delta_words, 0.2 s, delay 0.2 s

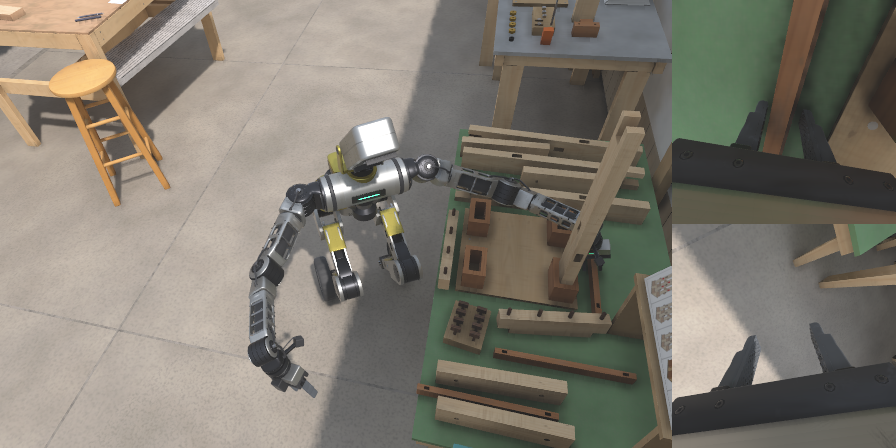R -214 1296 544, 39 91 -11, 80 -40 -46, 59. L 770 1438 1006, 28 96 -8, -92 29 25, 38. Base. Camera 1459, -7 74 66, 100 10 0

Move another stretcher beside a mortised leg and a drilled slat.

L left 2 up 3 close 9 B500500500
